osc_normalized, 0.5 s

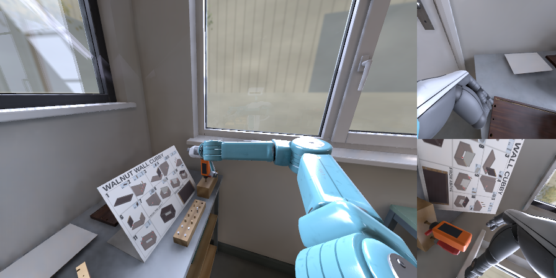R 582 -544 1047, 31 -84 -45, 94 35 0, 96, tips 16 -12 123, 21 103 125, 4 103 125. L 464 249 926, 5 -68 -74, -79 -47 38, 0, tips 21 -44 80, 17 -48 125, 6 -43 74. Base. Head -51 18. Camera 158 -72 1333, 60 -73 -31, -77 -64 0

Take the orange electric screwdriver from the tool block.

[0.017, 0.005, -0.311, 0.001, 0.000, 0.013, -0.44, -0.005, 0.118, 0.006, -0.003, -0.085, 0.007, 0.000, -0.126, 0.001, 0.000, 0.000, 0.000, 0.000, 0.000, 0.000, 1.00, 0.000, 0.000, 0.000, 0.000, 0.000, 0.000, 0.000, 0.000, 0.000, 0.000, 0.000, 0.000, 0.000, 0.000]
